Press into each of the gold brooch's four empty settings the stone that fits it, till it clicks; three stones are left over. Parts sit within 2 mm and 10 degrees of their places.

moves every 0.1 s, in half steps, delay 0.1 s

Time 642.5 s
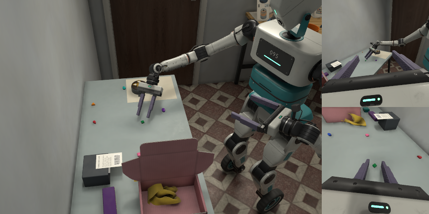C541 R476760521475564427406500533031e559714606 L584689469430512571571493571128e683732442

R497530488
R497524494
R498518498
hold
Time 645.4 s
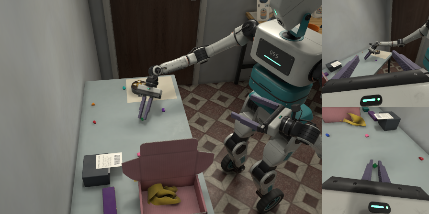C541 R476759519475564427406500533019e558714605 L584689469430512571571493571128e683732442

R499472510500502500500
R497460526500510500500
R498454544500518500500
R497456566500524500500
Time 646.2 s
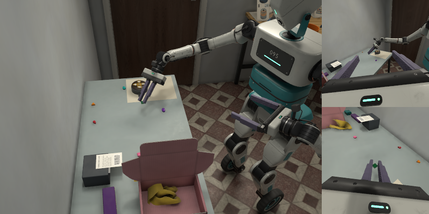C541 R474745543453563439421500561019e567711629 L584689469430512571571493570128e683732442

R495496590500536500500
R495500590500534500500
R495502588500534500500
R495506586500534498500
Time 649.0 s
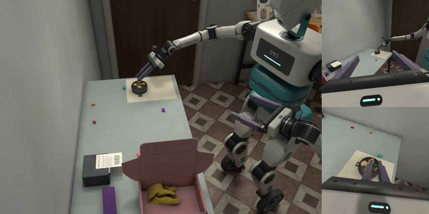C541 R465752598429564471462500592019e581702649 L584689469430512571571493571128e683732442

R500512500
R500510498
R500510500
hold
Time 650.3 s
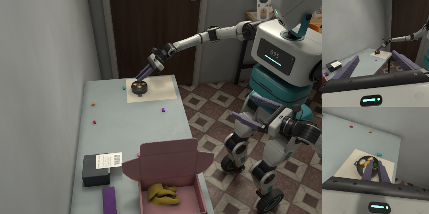C541 R465755599427562471462499592019e581703649 L585689469430512571571494571128e683732442

hold
hold
R500516500
R500506498
R500502498
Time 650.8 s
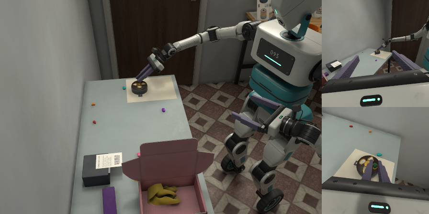C541 R465755599428563471462500592019e581703649 L585689469430512571571493571128e683732442

R500498498
R500496498
hold
hold
R500498498500498500510
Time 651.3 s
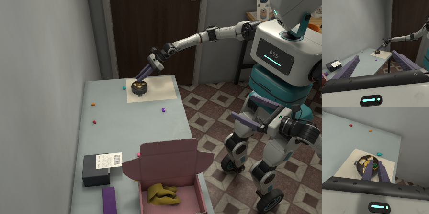C541 R465755599429564471462500593019e581703649 L584689469430512571571493571128e683732442

R500500498500498500507
hold
R500498500498500500531
R502486502
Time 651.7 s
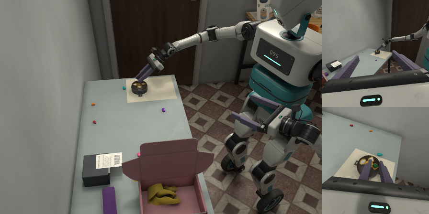C541 R465755598429564470461500592029e581703649 L584689469430512571571493571128e683732442

R504470502
R518452500
R534440497
R555432495e532460537
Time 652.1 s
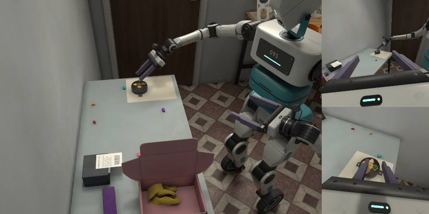C541 R467747599429564470462500592050e582699652 L584689469430512571571493571128e683732442

R569430493500500500500e549484533
R575430495
R573434497
R562446498
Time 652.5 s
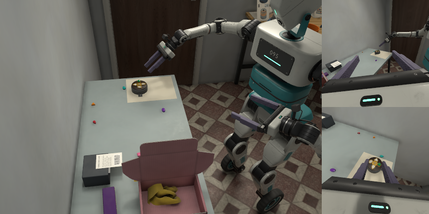C541 R482731597429563470462500592050e591695658 L584689469430512571571493570128e683732442

R548458499
R532470501
R518482500
R508492499
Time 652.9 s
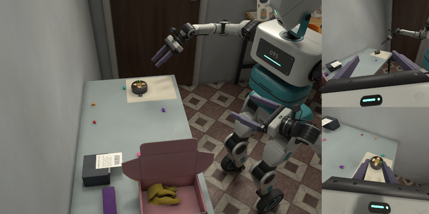C541 R491723597429563470462500592050e599699659 L584689469430512571571493571128e683732442

hold
hold
hold
B500500507
B500500518
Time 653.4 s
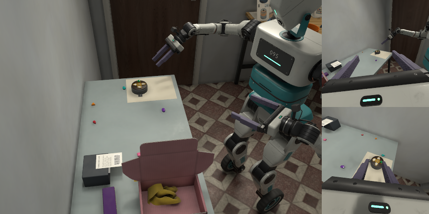C541 R492722597429564470462500592050e599699659 L584689469430512571571493571128e683732442

R500500500 B500500531
R500500498 B500500543
L502500498 B500500554
R500500498 B500500563
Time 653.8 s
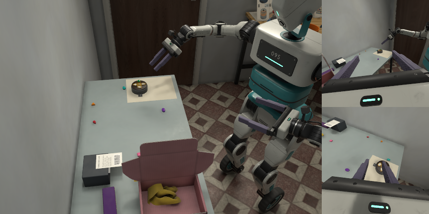C541 R488722582432564464454500589050e589699654 L591689463425512564564493576128e691732444

R500500498 B500500569
R500500498 B500500573
R500500498 L500500500 B500500575
B500500575
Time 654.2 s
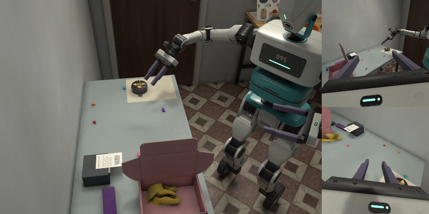C541 R484722541442564449435500576050e563699631 L612689449412512545545493589128e717732456

B500500572
B500500567
B500500561
R500500502 B500500552
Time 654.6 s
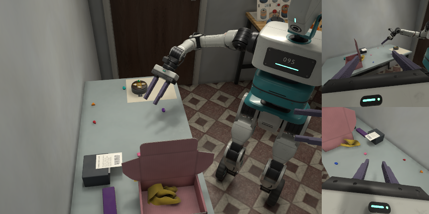C541 R489722504454564438420500560050e547699610 L634689441404512525525493597128e734732470

B500500541
R500500502 B500500528
R500500502 L498500500 B500500516
R500500504 L496500502 B502500504
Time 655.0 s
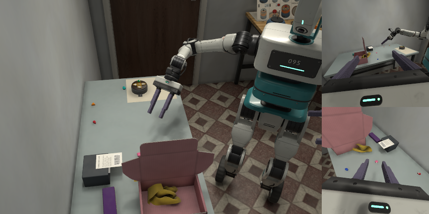C541 R494722486461564434414500551050e542699600 L645689439402512515514493599128e740732476

B509500496
L498500500 B520500491
B532500488
B542499485
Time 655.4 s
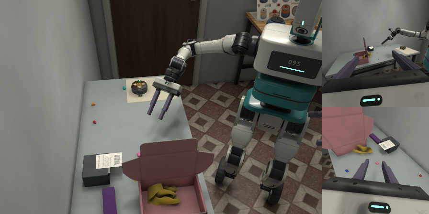C541 R493722484461564434414500551050e541699597 L643689436402512515515494599128e738732472

R498502498 B550499481
B557499478
R498500500 B562499476
B565498475
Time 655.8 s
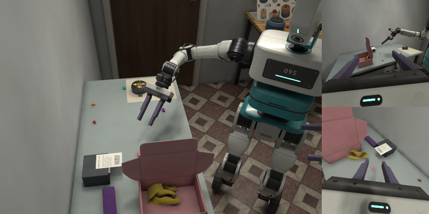C541 R480722474457564436417500556050e535699585 L628689418403512521520494598128e725732449

B565498474
B564499475
B562499476
B558499478
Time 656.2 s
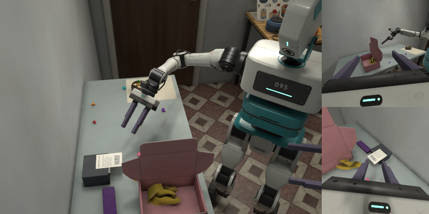C541 R463722462452564440422500562050e527699568 L605689395405512528528493596128e705732418

B551499480
R500500502 B542499483
R502498500 B533499487
B522500491
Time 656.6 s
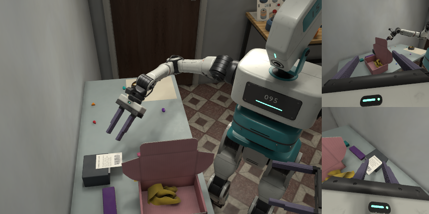C541 R448723454449564443426500567050e519699556 L586689377407512534534493594128e687732395

B511500496
hold
hold
hold
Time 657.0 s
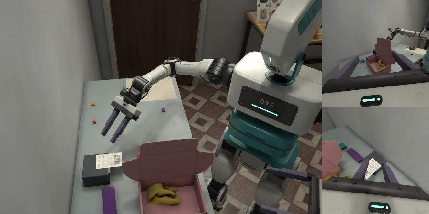C541 R445722452448564443427500568050e516699553 L582689373407512536535493593128e682732390

hold
hold
hold
R494504516500500500497
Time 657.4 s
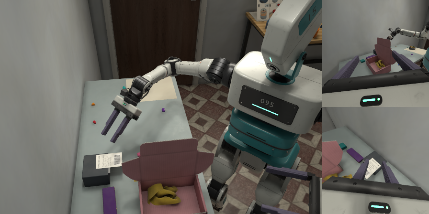C541 R445722452448564443427500568050e516699553 L582689373407512536535493593128e682732390

R487510533
R478514554500502500500
R473518572500506500500
R467520587500508500500
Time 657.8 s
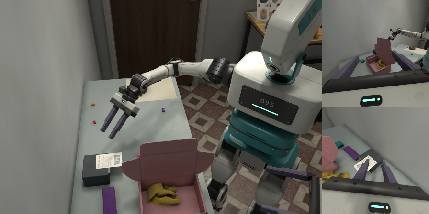C541 R440725463447564444428500569047e523703555 L582689373407512536535493593128e682732390

R462520599500510500500
R459520604500512500500e540510518
R459518606502514500500
R459516606502516500500
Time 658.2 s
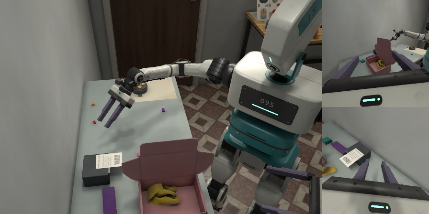C541 R433729482443564448433501574047e530706558 L582689373407512536535493593128e682732390

R457516606500518500500
R457518608500520500500
R459518608502520500500
R459518606502522500500
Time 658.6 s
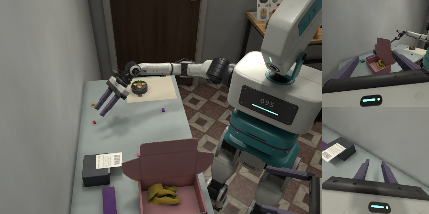C541 R423733508436564457445501583047e535708560 L582689373407512536535493593128e682732389

R459520606502522500500
R459522608500522500500
R459524606500524500500
R459528604502524500500
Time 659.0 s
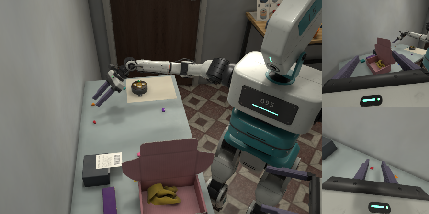C541 R415737529431564466457501590047e535708560 L582689373407512536535493593128e682732389

R460534602502524502500
R462544597502522502500
R467554585502520500500
R476558562500516500500
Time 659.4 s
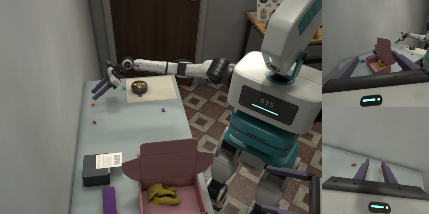C541 R407746551426564478472500596047e532708558 L582689373407512536535493593128e682732389

R484556539500512500500
R492544519
R497526508
R500512502
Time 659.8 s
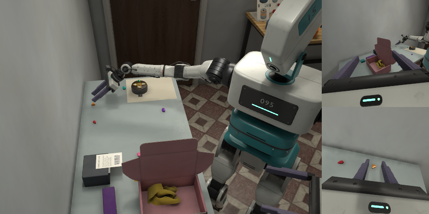C541 R404756558425564483479501598047e529709555 L581689373407512536535493593128e682732389

hold
hold
hold
R494512497500500500483
R490526495
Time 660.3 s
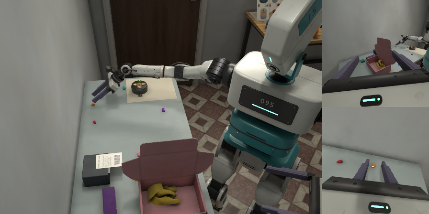C541 R404757558425564484479500598047e528710555 L582689373407512536535493593128e682732389

R487534493
R486536495
R490530497
R496520498
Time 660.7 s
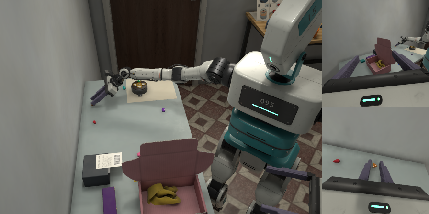C541 R401764557425564483479500598030e525711551 L582689373407512536535493593128e682732389

R500510500
hold
hold
R500498500
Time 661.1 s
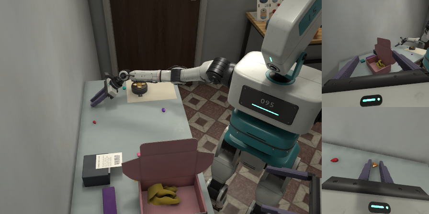C541 R401766557424563484479500598030e524712550 L582689373407512536535493593128e682732389

R498492500
R498490500
hold
R500498500
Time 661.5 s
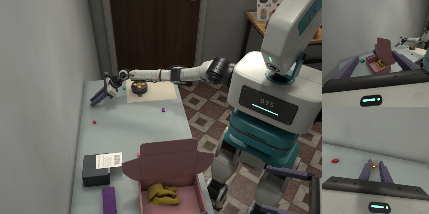C541 R401765557425564484479500598030e524711551 L581689373407512536535493593128e682732389

R500500500500500500470
hold
R500500500
hold
hold
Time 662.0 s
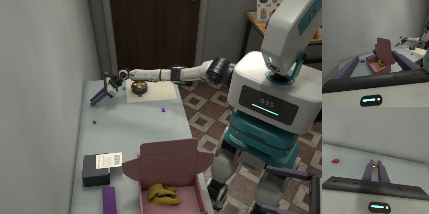C541 R401765557425564484479500598018e524711551 L582689373407512536535493593128e682732389

hold
R500498500
R500494500
R500486500
R500476500
R500470500
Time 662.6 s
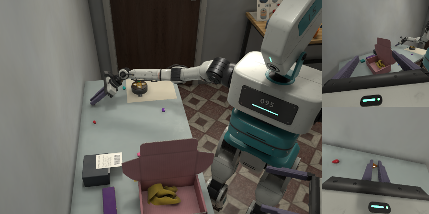C541 R401763557425564484479500598018e524710552 L581689373407512536535493593128e682732389

R500480500
R500494500
hold
hold
R502486500
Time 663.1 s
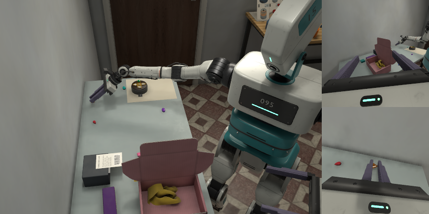C541 R401759557425564484479500598018e525709553 L581689373407512536535493593128e682732389

R508472503500502500500
R523460508500508500500
R541454514500514500500e551502529
R562456522500520500500e571510529
